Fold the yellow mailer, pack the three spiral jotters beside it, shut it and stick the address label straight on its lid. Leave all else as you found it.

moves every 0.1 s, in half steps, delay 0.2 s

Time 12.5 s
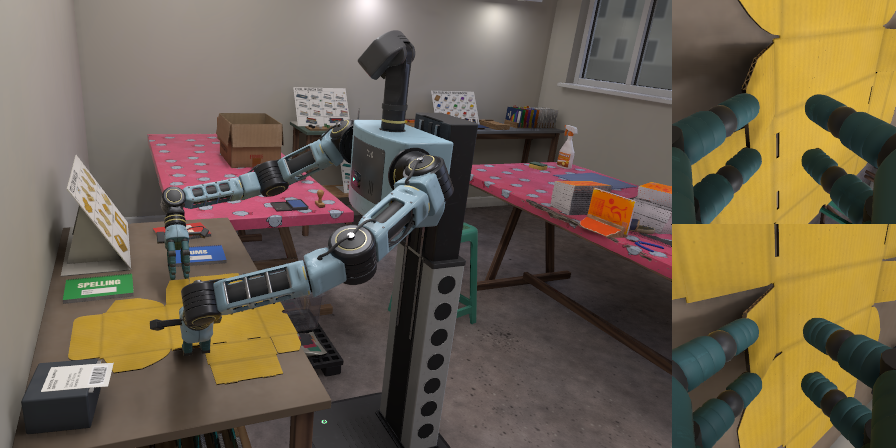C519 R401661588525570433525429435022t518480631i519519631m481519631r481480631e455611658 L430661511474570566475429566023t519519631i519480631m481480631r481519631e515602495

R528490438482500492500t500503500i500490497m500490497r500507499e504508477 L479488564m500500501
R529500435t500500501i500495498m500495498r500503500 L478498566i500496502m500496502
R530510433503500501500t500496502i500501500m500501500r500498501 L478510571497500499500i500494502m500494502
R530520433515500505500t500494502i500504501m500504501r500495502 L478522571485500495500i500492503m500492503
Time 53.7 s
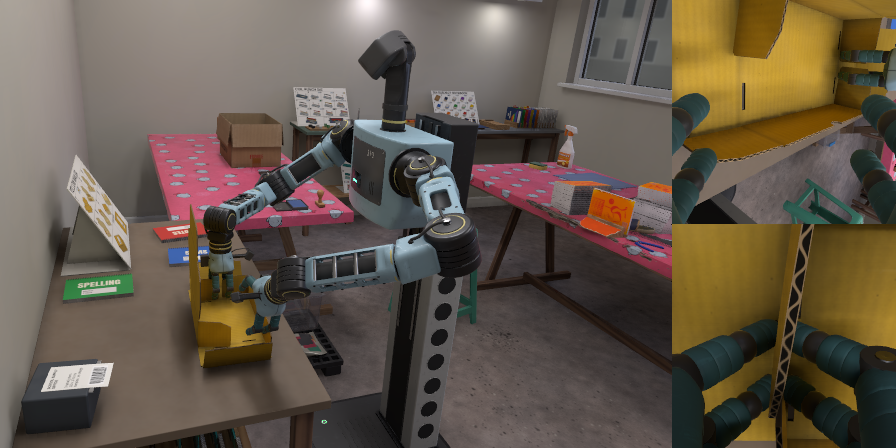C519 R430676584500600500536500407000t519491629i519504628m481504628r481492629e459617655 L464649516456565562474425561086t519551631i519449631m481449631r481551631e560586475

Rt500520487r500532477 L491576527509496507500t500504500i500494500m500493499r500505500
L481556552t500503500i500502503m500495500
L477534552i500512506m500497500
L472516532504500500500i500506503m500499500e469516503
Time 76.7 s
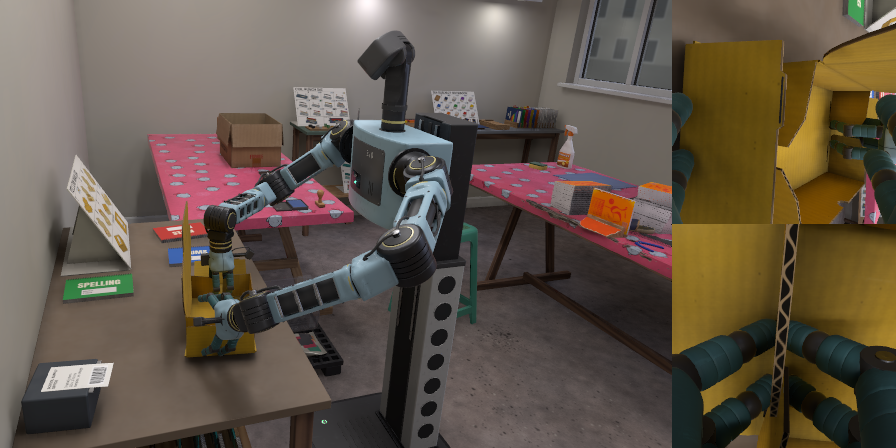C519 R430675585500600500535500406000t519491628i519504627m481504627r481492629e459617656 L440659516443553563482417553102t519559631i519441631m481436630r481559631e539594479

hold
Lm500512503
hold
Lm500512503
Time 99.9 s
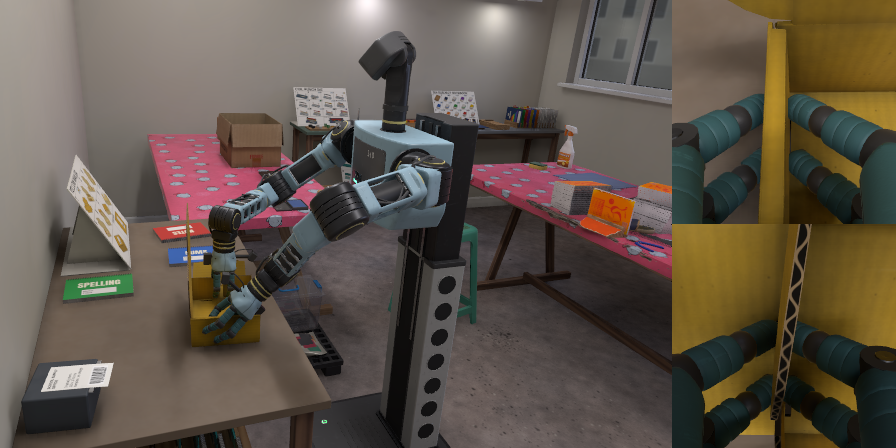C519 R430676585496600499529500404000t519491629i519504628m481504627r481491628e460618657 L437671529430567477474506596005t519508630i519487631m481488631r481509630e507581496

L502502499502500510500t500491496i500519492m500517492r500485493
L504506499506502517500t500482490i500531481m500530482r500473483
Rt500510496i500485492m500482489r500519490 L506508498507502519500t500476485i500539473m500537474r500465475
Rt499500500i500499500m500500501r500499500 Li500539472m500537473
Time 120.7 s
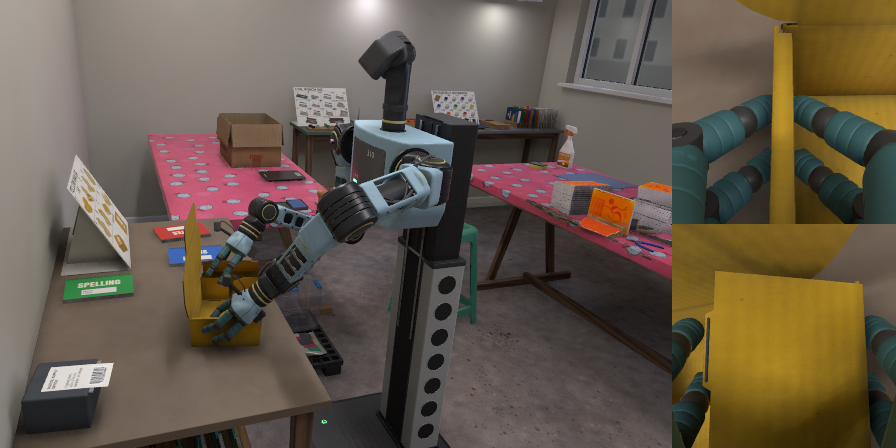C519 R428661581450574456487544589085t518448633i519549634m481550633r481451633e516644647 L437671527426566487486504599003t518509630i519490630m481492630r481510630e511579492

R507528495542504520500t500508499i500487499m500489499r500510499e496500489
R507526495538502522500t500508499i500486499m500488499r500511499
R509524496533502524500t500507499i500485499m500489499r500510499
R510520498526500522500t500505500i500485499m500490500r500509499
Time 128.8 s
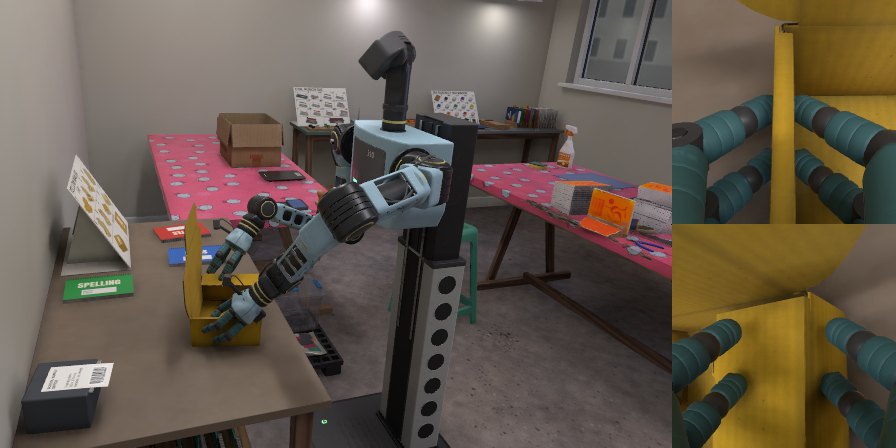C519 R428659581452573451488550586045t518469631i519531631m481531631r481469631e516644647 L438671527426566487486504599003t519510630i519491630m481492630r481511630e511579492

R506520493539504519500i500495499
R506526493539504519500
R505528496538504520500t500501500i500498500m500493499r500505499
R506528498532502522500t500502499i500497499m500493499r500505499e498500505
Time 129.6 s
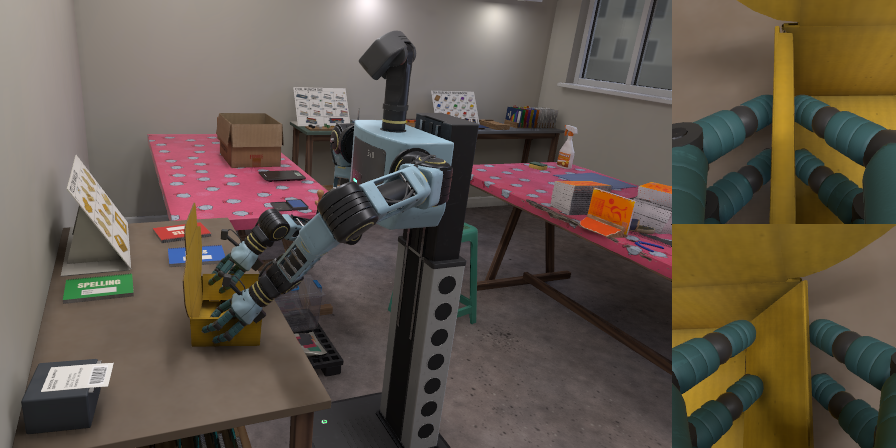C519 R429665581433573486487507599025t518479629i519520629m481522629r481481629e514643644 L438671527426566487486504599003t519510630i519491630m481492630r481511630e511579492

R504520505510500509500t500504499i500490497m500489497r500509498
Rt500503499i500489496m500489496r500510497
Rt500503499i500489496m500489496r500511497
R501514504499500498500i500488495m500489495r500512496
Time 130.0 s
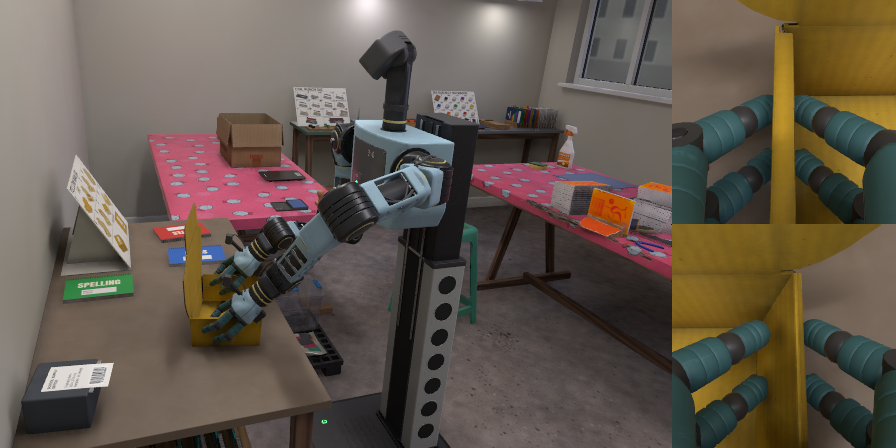C519 R429666582427568492487498599014t518485628i519516629m481516629r481483628e515643646 L438671527426566487486504599003t519510630i519491630m481492630r481511630e511579492

R502512506495500498500t500502499i500487495m500488495r500513496
Rt500503499i500487495m500487495r500514495
R503512503i500487494m500487494r500515494
Rt500503499i500486494m500486495r500516494
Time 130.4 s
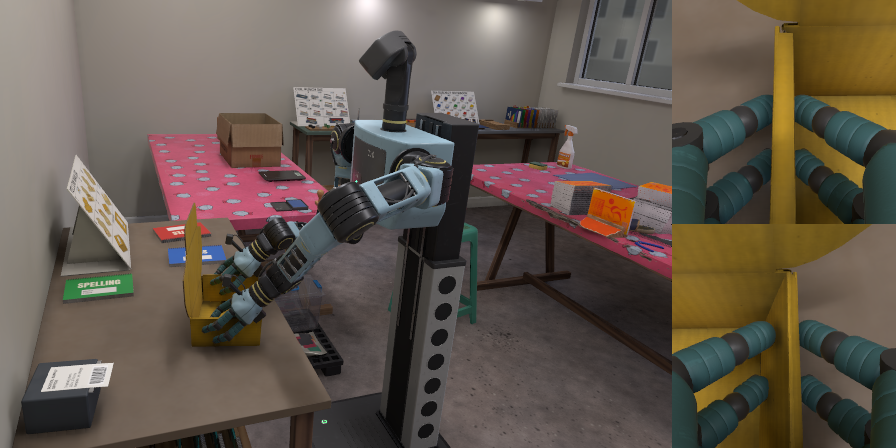C519 R429667583427568491487500599009t518488627i519513628m481514628r481484628e515644646 L438671527426566487486504599003t519510630i519491630m481492630r481511630e511579492

Rt500503498i500486493m500485493r500518492
Rt500504498i500485493r500519492
Ri500484492m500484492r500520491
Rt500505498i500483492m500483492r500521491
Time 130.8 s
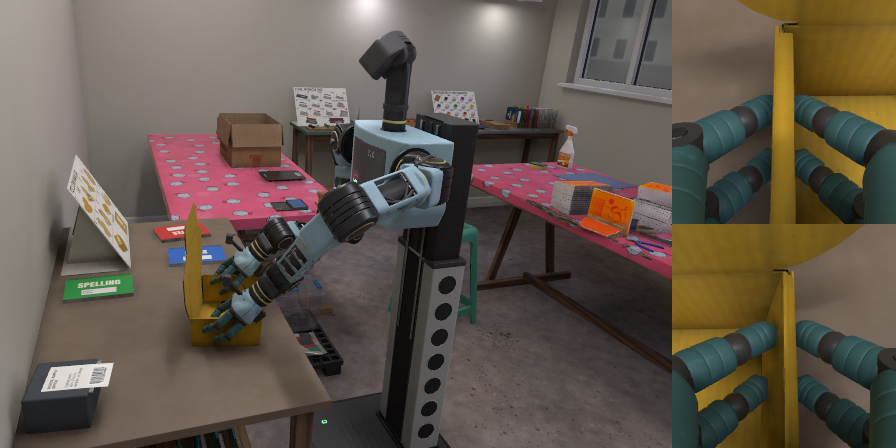C519 R429667583427568490487501599006t518489627i519512628m481512627r481484628e516644647 L438671527426566487486504599003t519510630i519491630m481492630r481511630e511579492

Rt500506497i500482491m500482491r500522490
Ri500481490m500481490r500523489 Lt501478488i499536471m499536471r499465475
Rt500507497m500480490
R504514500504498500500t500506497i500482490m500481490 L502508499501500508500t500483493i499531479m499531479r499471482
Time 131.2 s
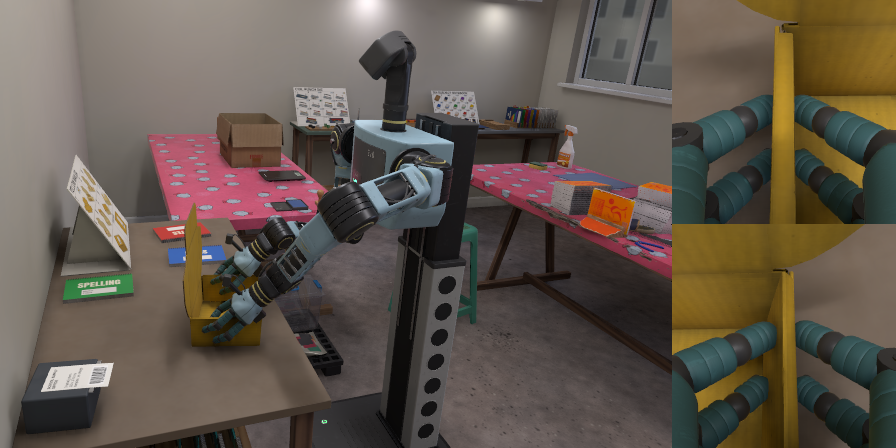C519 R429667583427568490487501599005t518490626i519511627m481512627r481485628e516644647 L438671527426566487486504599003t519510630i519491630m481492630r481511630e511579492

R506518498510498503500t500501500i500488495m500487495r500516494 L504508500504500509500t500488496i499524485m499524485r499477488
R506524498511498506500t500498501i500493497m500492497r500511496 L504508500505500509500t500491497i499520488m499520488r499482491
R507528497507500506500t500496502i500496499m500496499r500507498 Lt500492497i499517491m499517491r499485493
R506528498504500505500t500495502i500498499m500499500r500504499 Lt500493497i499514492m499515492r499488494
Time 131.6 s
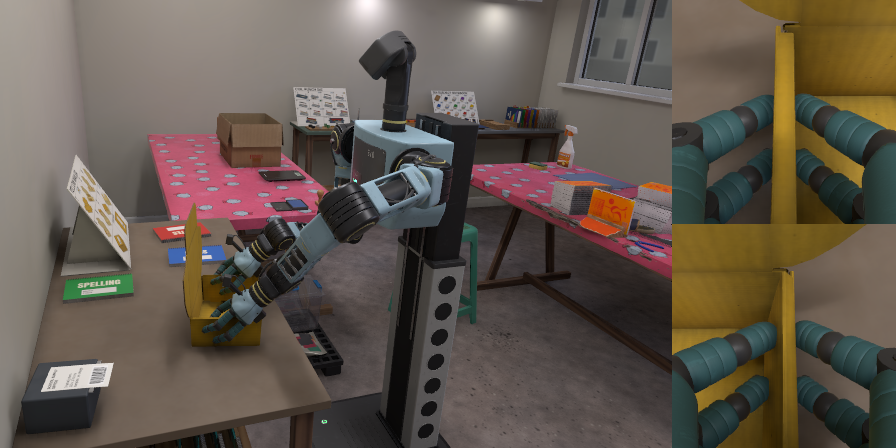C519 R429667583426567491487498599006t518489627i519512627m481511627r481485628e516644647 L438671527425566488486502599004t519510631i519491630m481491630r481511630e511580492

Rt500495502i500499500m500500501r500502500 Lt500494498i499513494m499514494r499490496
Rt500496501i500499500m500501500r500501500 Lt500495498i499511494m499512494r499491496
Rt500497500i500501500m500501500r500500501 Li499510495m499512494r499492496
R503512501t500497500m500501500 Lt500496498i499509496m499511495r499493497
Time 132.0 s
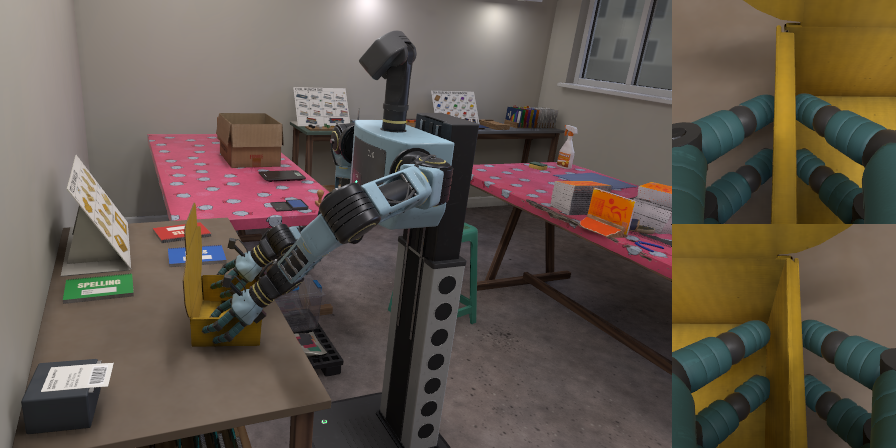C519 R429669583425565493487496599014t518484629i519514628m481514628r481484628e516644647 L438671527425566489486501599005t519511631i519490630m481490631r481511631e512580492

Rr500500501 Li499509496m499511495r499493497
Rt500503501i500496500m500496500r500504500 Lm499510496r499493498
Rm500496500 Lt500496499i499508497m499510496r499494498
Rt500503500r500504499 Li499508497m499510496r499494498
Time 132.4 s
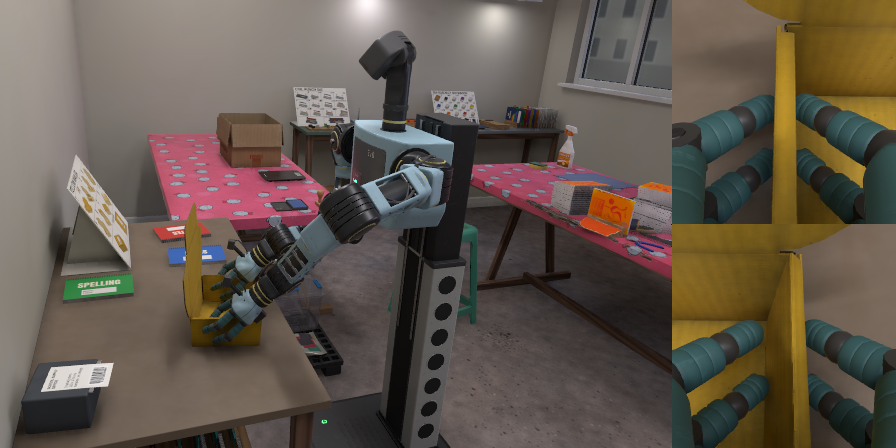C519 R430670582425566493487496599019t518481629i519516629m481516629r481483629e516644647 L438671527425566489486501599005t519511631i519490630m481490631r481512631e512580492

Li499507497m499510496r499494498
Rm500498499 Li499508497m499510496r499494498
Li499507497m499509496r499494498
Ri500497499 Li499507497m499509496r499494498
Rt500505498i500489495m500489496r500512495
Rt500514494i500476488m500477488r500525488
Rt500521489i500467479m500467479r500534479
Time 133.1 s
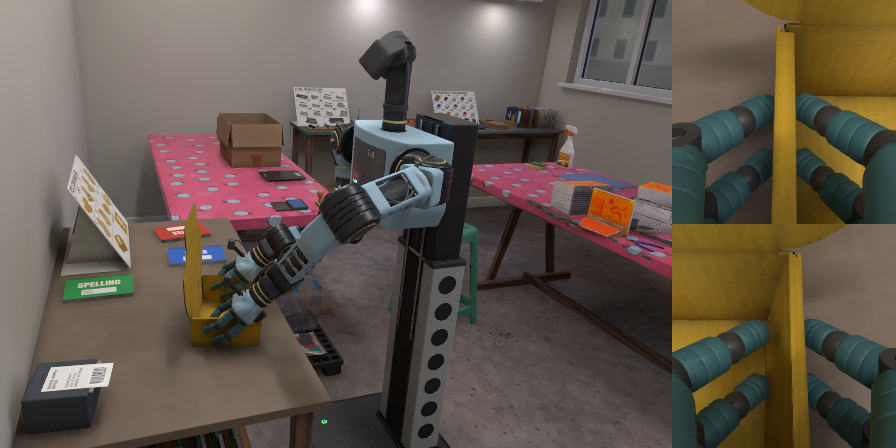C519 R430670582426566493487495599014t518485629i519515630m481515629r481484630e516644647 L438671527425566489486501599006t519511631i519490630m481490631r481512631e512580492

R502508499500498504500t500516491i500468480m500469480
Rt500513493i500469480r500529481
hold
hold
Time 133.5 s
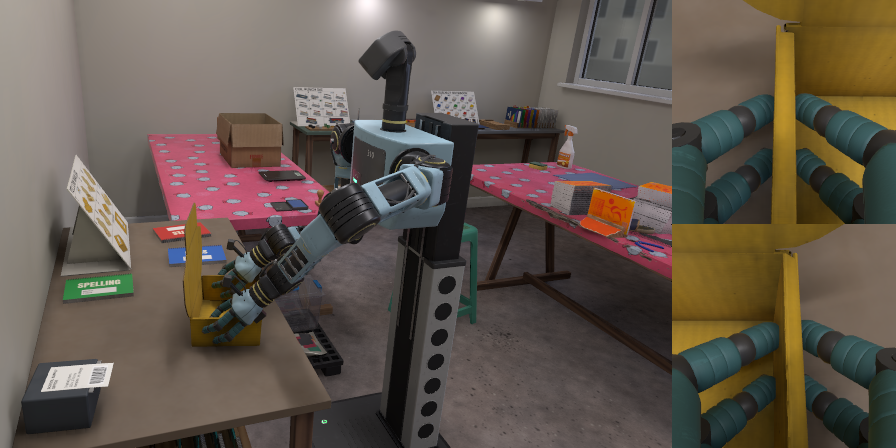C519 R429670583426567495488495599004t518492626i519512628m481511628r481489628e516644646 L438671527425566489486501599006t519511631i519489630m481490631r481512631e512580492

R502510499498496507500t500511494i500472483m500473483r500525484
R504512499t500505498i500480490m500481490r500517491
R504516499499494509500t500501500i500485493m500486494r500512494
R504520499500494511500t500499501i500489496m500490496r500508496 L503510501
R504524499498494511500t500498501i500492497m500493497r500506497
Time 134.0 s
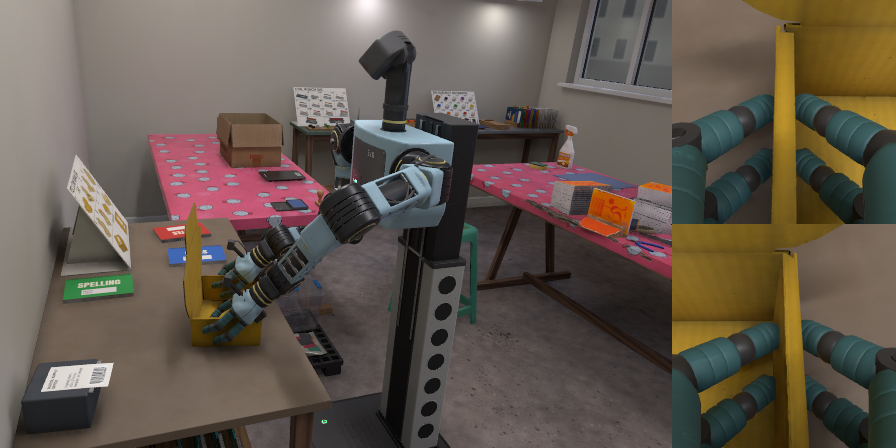C519 R430670583425566495489494599004t518492626i519512628m481511628r481489628e516643646 L438671527425566489486501599006t519511631i519489630m481490631r481512631e512580492

R504530500498494511500t500497501i500494498m500495498r500504498
R503534501t500496502i500495498m500496499r500502499
R503536501498496511500i500495498m500496498r500501499
R501536504t500497501i500495498m500496499r500499500
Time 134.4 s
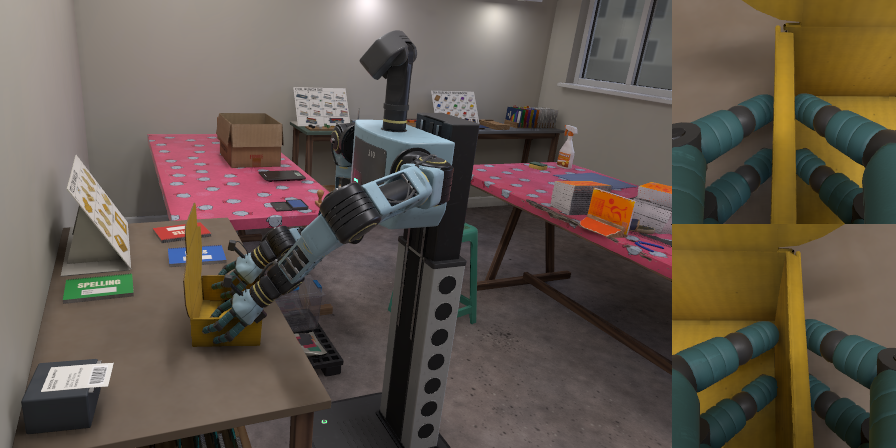C519 R430670582424565495488494599009t518489628i519515629m481514629r481489628e516643646 L438671527425566489486501599006t519511631i519489630m481490631r481511631e512580492

R500534504
R498534505i500495498m500496499r500498501
Rr500498501
hold
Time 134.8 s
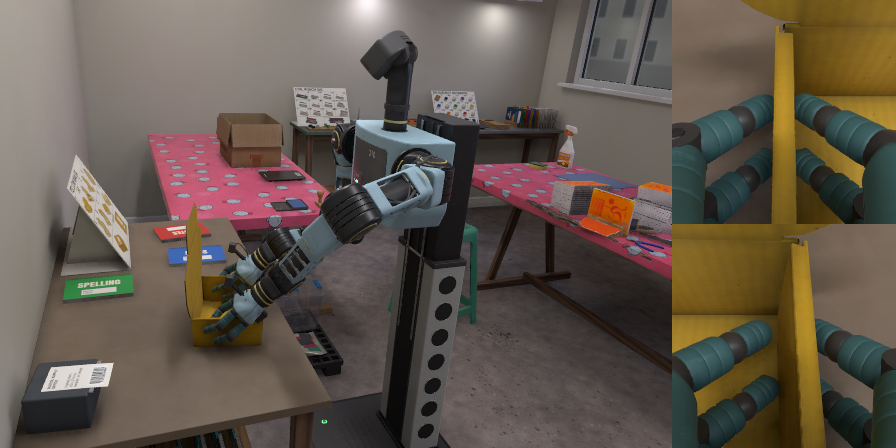C519 R431672582425566496488493599015t518486629i519517630m481516630r481489628e516643645 L439671527425566489486501599006t519511631i519489630m481490631r481511631e512580492

Rt500499500i500493498m500495498
Rr500499500
hold
hold
Ri500494499m500495499
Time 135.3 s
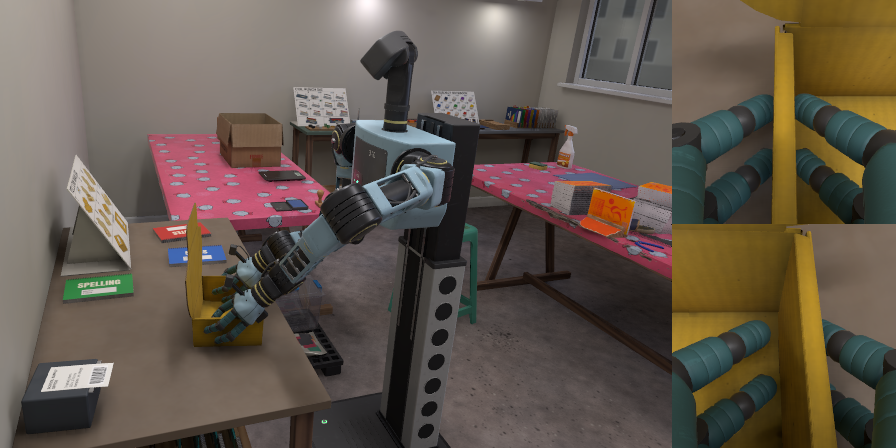C519 R431673582424565497489492599017t518485629i519518630m481517630r481487629e516643645 L439671527425566488486501599006t519511631i519489630m481490631r481511631e512580492

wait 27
Rr500499500
Rt500498501i500496499m500498499r500497501
R496520506493494509500t500496502i500499500m500501501r500495502
R494510507492494507500t500496502i500501501m500503501r500494503
R494502507491494504500i500501501r500493503
R492492507490496502500r500492503e496502523
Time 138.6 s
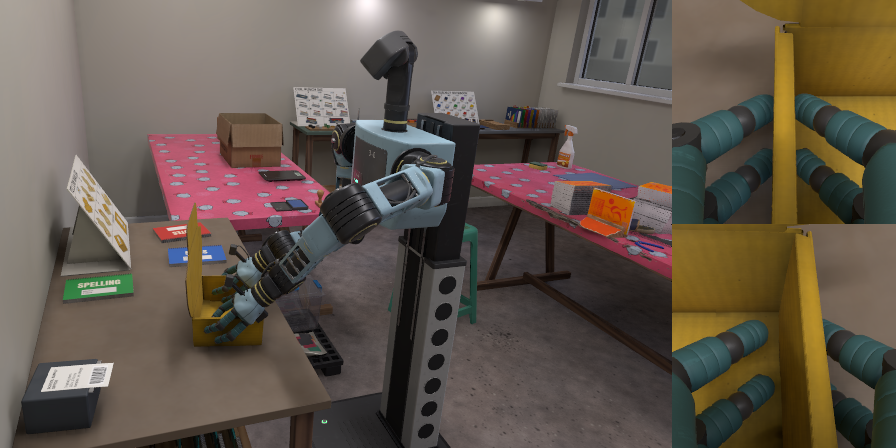C519 R431673582424565496488493599020t518483630i519519630m481518630r481486629e516643645 L439671528425566488485501599006t519511631i519489630m481490631r481512631e512580492

R492484507491496499500r500493502 L497510497501502508500
R492478507492496495500 Lt500495498i500506498m500507497r500493497
R497478508493496492500
R498484507
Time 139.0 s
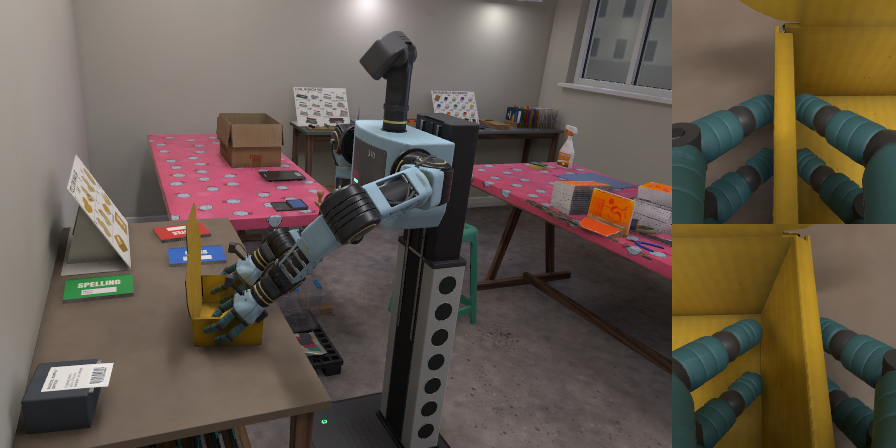C519 R430671582425566494488496599024t518481631i519521632m481520631r481478632e516644646 L439671528425566489486501599006t519511631i519489630m481491630r481512631e512580492

Rr500503499
R499500503497496499500
Rr500505498
Rr500505498
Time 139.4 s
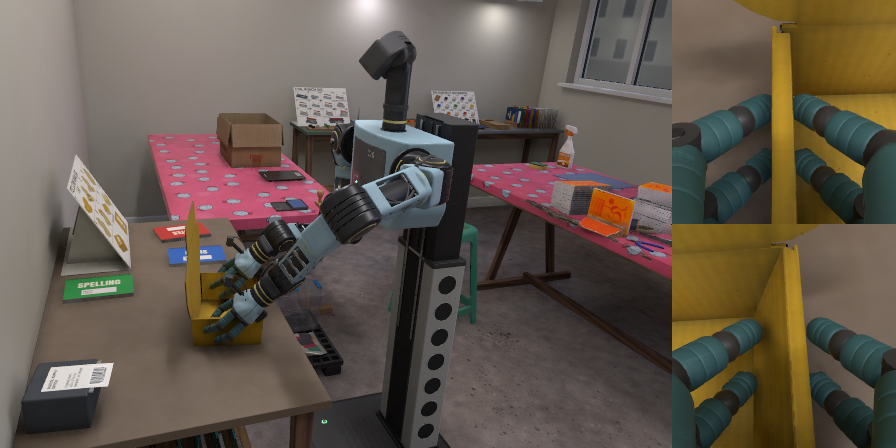C519 R430668583427568491488500599023t518481631i519520631m481521631r481475632e516644647 L438671528425566489486500599006t519511631i519489631m481491630r481512631e512580491

Rr500506498
hold
Rr500506499
hold
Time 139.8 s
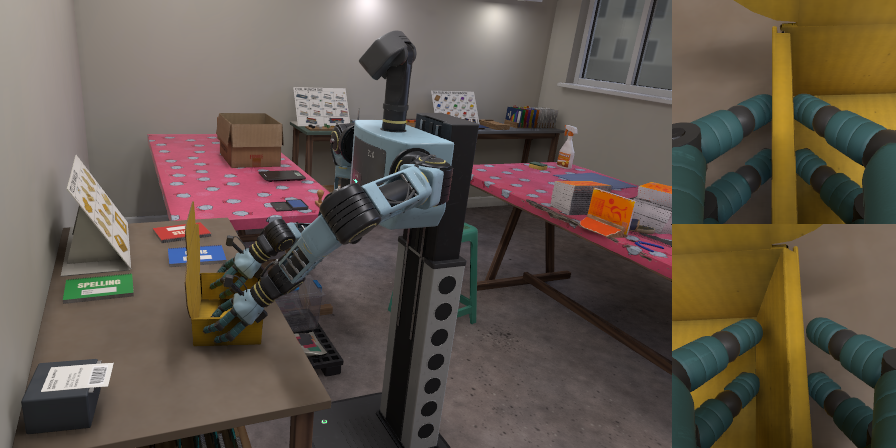C519 R429668583428568490487500599023t518481631i519520631m481521631r481477631e516644647 L438671528425566489486500599006t519511631i519489631m481491630r481512631e512580491

Rr500506499
hold
hold
hold
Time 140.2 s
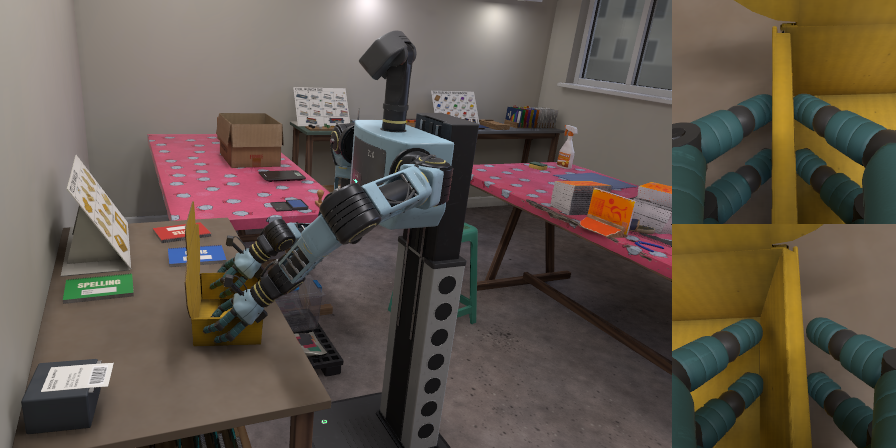C519 R429668583428568490487500599023t518481631i519520631m481521631r481480631e516644647 L438671528425566489486500599006t519511631i519489631m481491630r481512631e512580491

R500502504500496500500
R498502507501494502500t500505500i500494500m500495500r500502500
R498502507501494502500r500501500
Rt500505500i500494500m500495500r500499500
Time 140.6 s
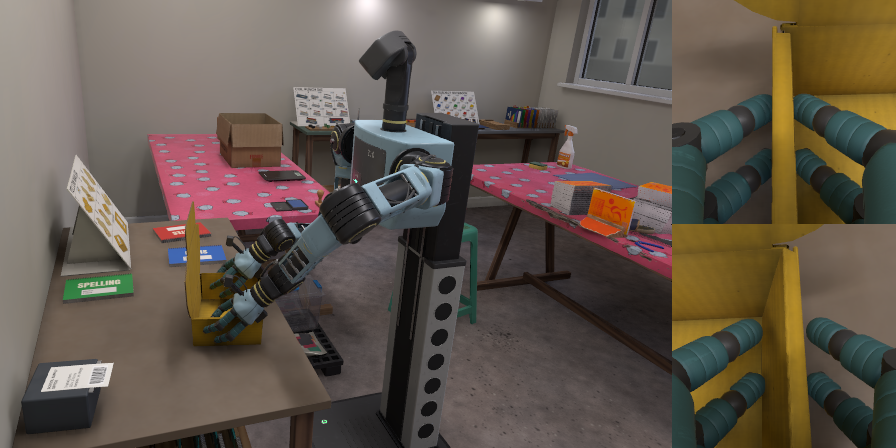C519 R429668583428568490486500599023t518481631i519520631m481521631r481481631e516644647 L438671528425566489486500599006t519511631i519489631m481491630r481512631e512580491

Rt500505500i500494500m500495500r500501500
Rt500501500i500494500m500495500r500501500
Ri500494500m500495500
Ri500499499m500495500
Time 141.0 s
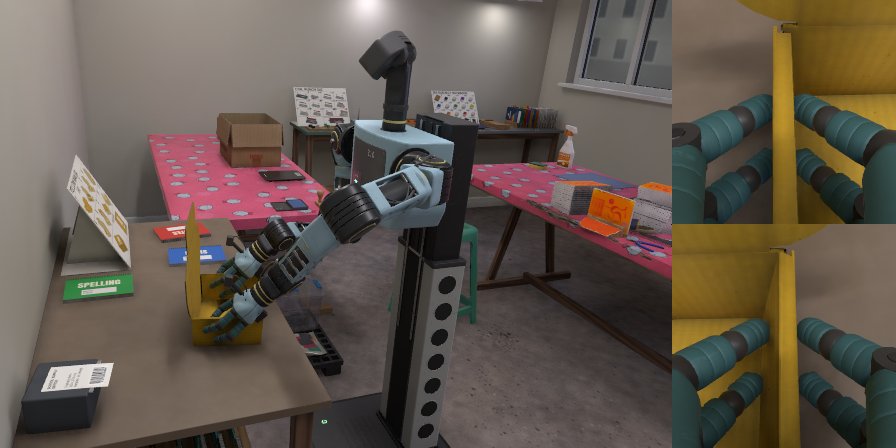C519 R429668583428568488484500599013t518485631i519514632m481516631r481479631e516644649 L438671528425566489486500599006t519511631i519489631m481490630r481512631e512580492

Rt500508497i500490496m500492497r500510497
Rt500519491i500475486m500478488r500526488
Rt500527485i500463475m500466477r500538478
Rt500526485i500464473m500465474r500533478
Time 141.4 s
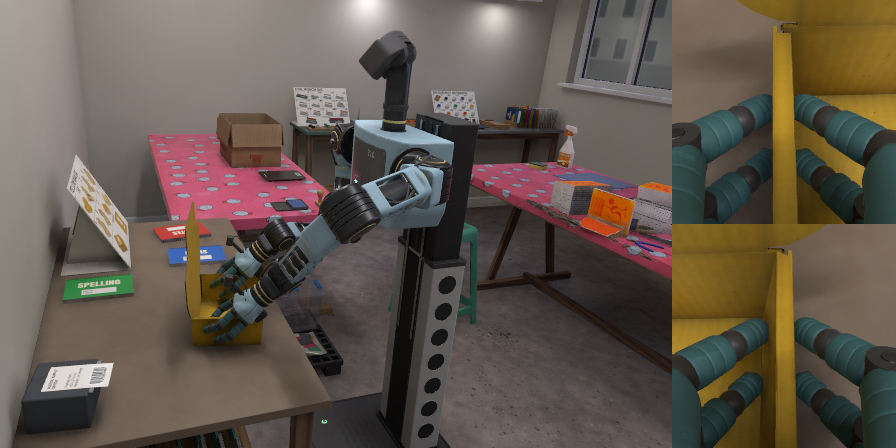C519 R429668584428568488484500599010t518485631i519512632m481512632r481480631e516644649 L438671528425566489486500599006t519511631i519489631m481490630r481512631e512580492

Rm500466475r500529481
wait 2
R502506495503500503500t501519490i500471481m500473482r500522487 L501510497498498507500
R502512495508500505500t501514493i500478487m500479488r500515492 L504510499498496507500
R504514494507498508500t501511496i500482491m500484492r500511496 L506510498
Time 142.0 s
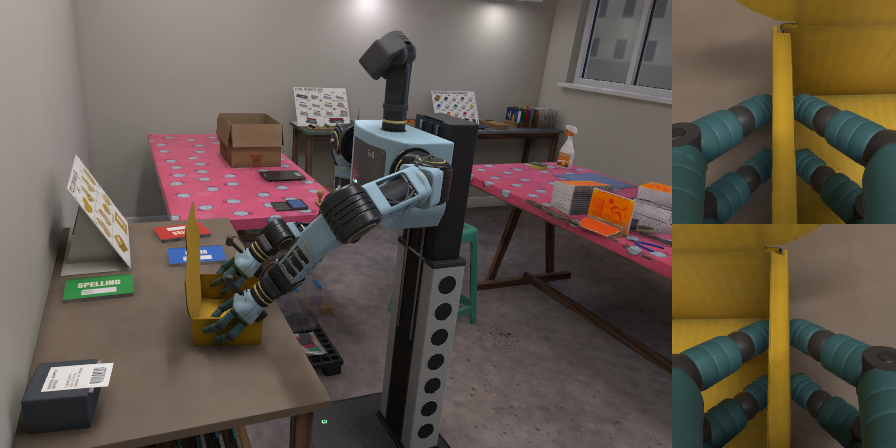C519 R429669584428568489484499599002t518490630i519508630m481509630r481490628e515644649 L438671528425566489486500599006t519511631i519489631m481490630r481512631e512580491

R504512494504498509500t500509497i500485493m500488494r500508497 L506510498501496508500
Rt500507498i500487494m500491496r500506498 L504510499501498508500
R504510494t500506498i500488495m500493497r500505498 L504510499i500507497m500509497r500494498
Rt500505498i500489495m500494497r500504499
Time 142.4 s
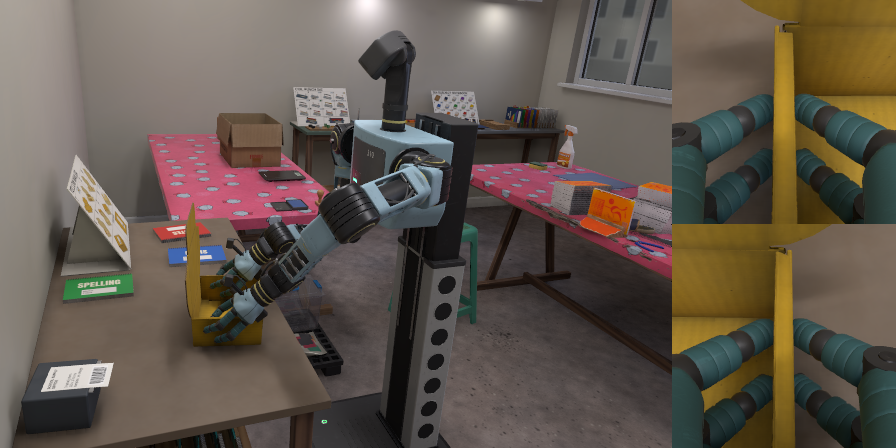C519 R429670584426567490483496598003t519489630i519509631m481508629r481488629e515644649 L439671528426566487484501599006t519511631i519489631m481490631r481512631e512580492

Ri500490495r500503499
Ri500490496m500494497
Rt500504498i500491496m500494498
Rm500495498r500502499
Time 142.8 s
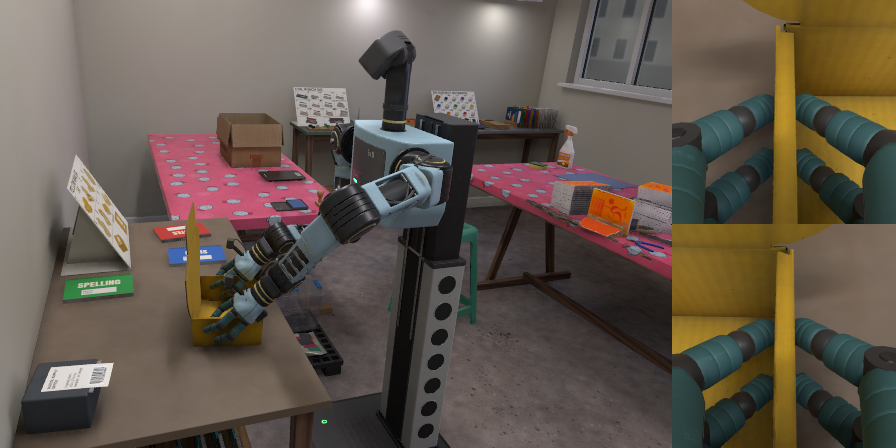C519 R429670584426567490482496598004t518489630i519510631m481509630r481488629e515644649 L439671528426566488484500599006t519511631i519489630m481490631r481511631e512580492

hold
R505510496501502508500i500491497
R504512499
R504516499502502510500m500495498
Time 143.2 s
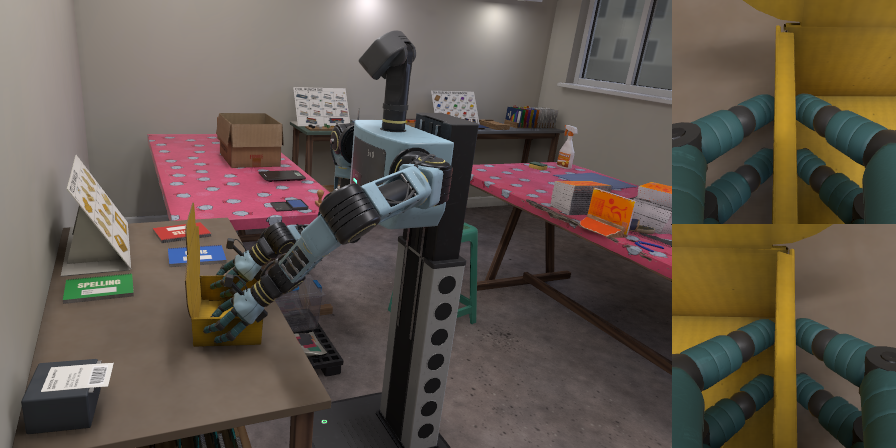C519 R429670584426567490482496598005t518489630i519511631m481510630r481488629e515644649 L439671528426566488484500599006t519511631i519489630m481490631r481512631e512580492

R504520499500502511500i500492497
R506524498501502513500t500504499
R506528498499502513500
R506532498
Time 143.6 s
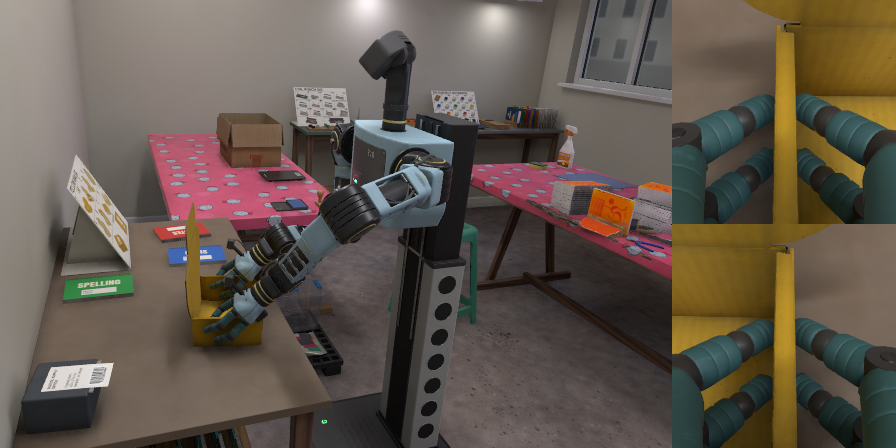C519 R429670584426566490483495598005t518489630i519510631m481509630r481487629e515644649 L439671528426566488484500599006t519511631i519489630m481490631r481512631e512580492

R506534498
R499500498500500500500 L499502498500500500500
R499500498500500500500
hold
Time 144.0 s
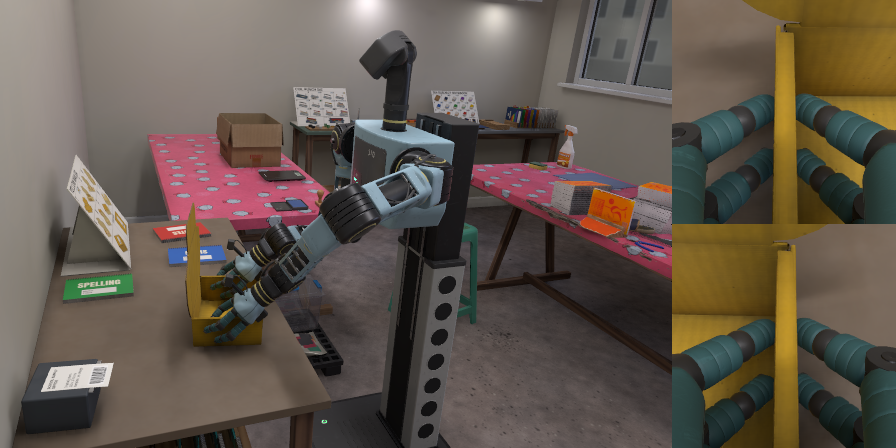C519 R429671584426567490482496598005t518490630i519511631m481510630r481488629e516644649 L439671528426566488484500599006t519511631i519489630m481490631r481512631e512580492

hold
hold
hold
R501500497501502508500t500510495i500482491m500486493r500511495
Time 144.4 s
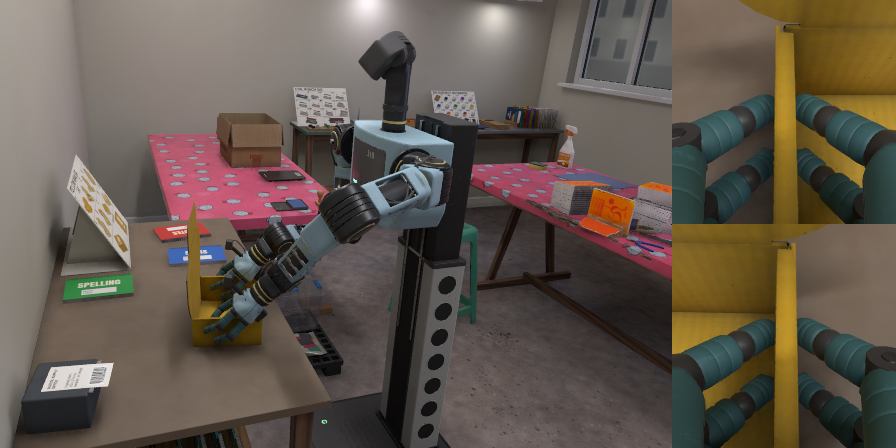C519 R429671583428568490482496598005t518489630i519511631m481510630r481488629e515644648 L439671527426567488484500599005t519511631i519489630m481490631r481512631e512580492

R503500497504502509500t500518490i500470482m500473484r500524487
Rt500524485i500462473m500466476r500532480
R503500497i500463473r500531480
Ri500463472
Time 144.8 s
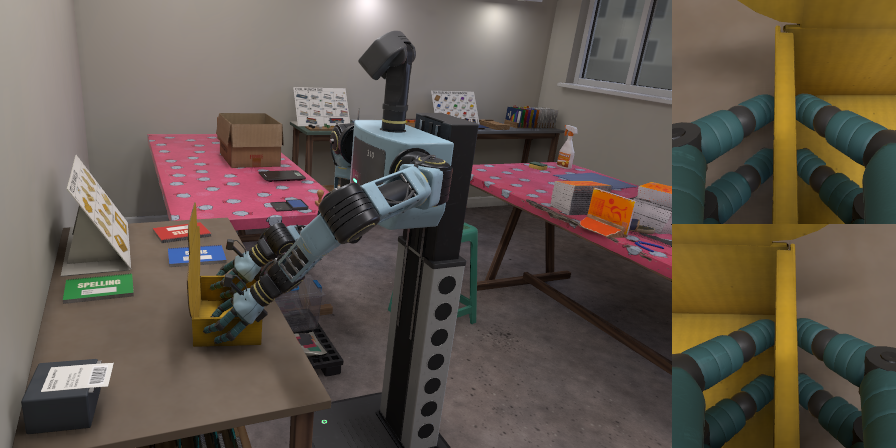C519 R429670583426567491483495598004t518490630i519510631m481509629r481489628e516644648 L439670528426566487484501599005t519511631i519489630m481490631r481512631e512580492

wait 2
R501502497503500507500t500518490i500469480m500473483r500524486 Lt500496498m500510495r500495498
R502502495506500511500t500513494i500475486m500480489r500517492
R503504497t500510495i500479489m500484492r500513494
R503506497504502511500t500508497i500483492m500488494r500510496
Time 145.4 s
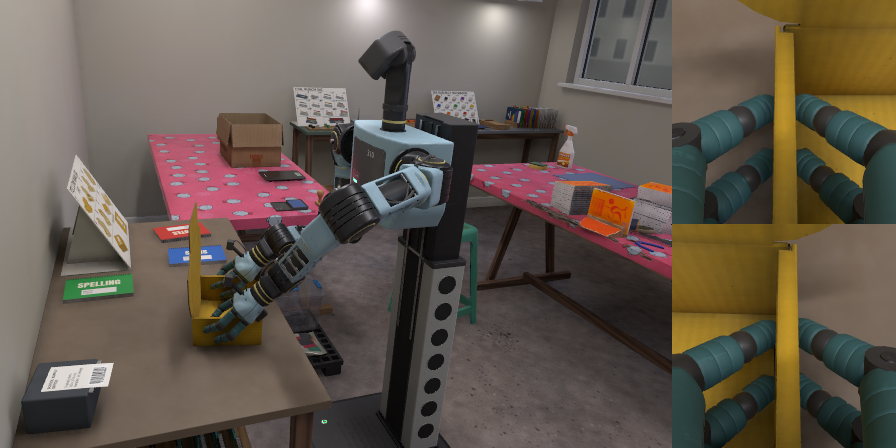C519 R429670583426567491483493598003t518491629i519510631m481508629r481489628e516644648 L439670527426566487484501599006t519511631i519489630m481490631r481512631e512580492

R503508497502502510500t500506498i500485493m500491496r500508497
Rt500505498i500486494m500492497r500506498
Rt500505498i500488494m500494497r500505498
Rt500504499i500488495m500494498r500504499
Ri500489496m500495498
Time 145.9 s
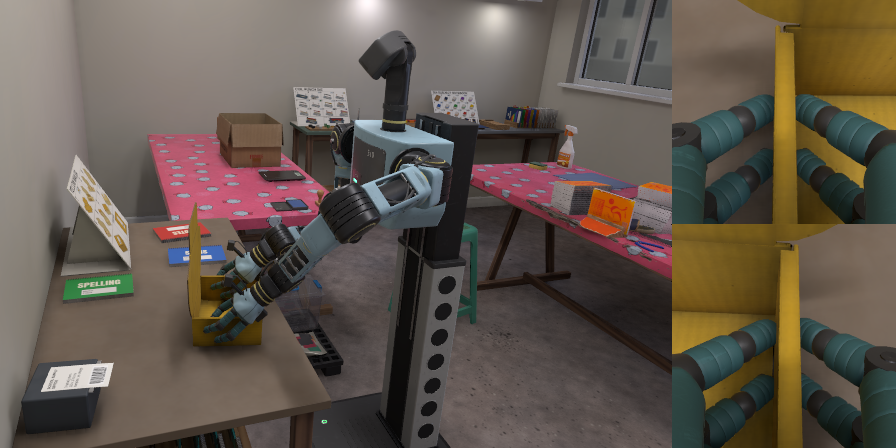C519 R429670583426566492482491598005t518490630i519511631m481509630r481488629e516644648 L439670527426566487484501599006t519511630i519489630m481490631r481512631e512580492

Rt500503499r500504499
R501508497i500490496m500496498r500503499
R501510497501502513500
R503514497
R503518497499502515500m500495498r500502499
R503522497500502517500i500490496
R503526497499502520500
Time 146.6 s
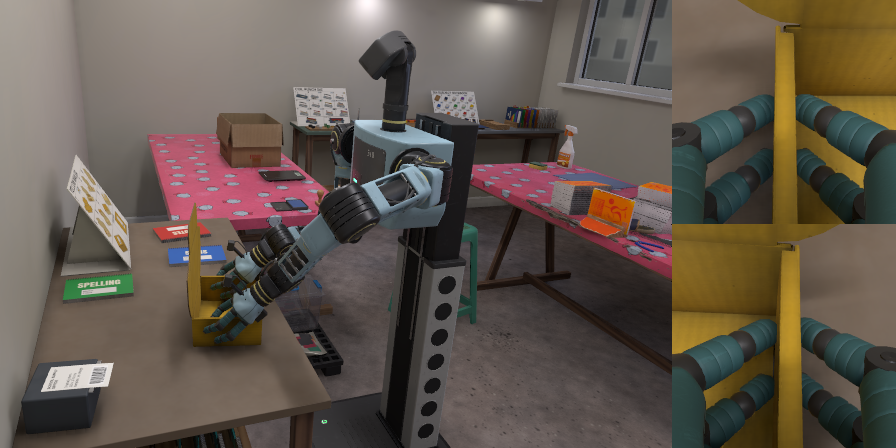C519 R429670583425566492482491598005t518490630i519512632m481510630r481487629e516644648 L439670527426566487484501599006t519511630i519489630m481490631r481512631e512580492

R504530499i500490496
R502534499m500495498
R502536499
R499500498500500500500 L499502498500500500500
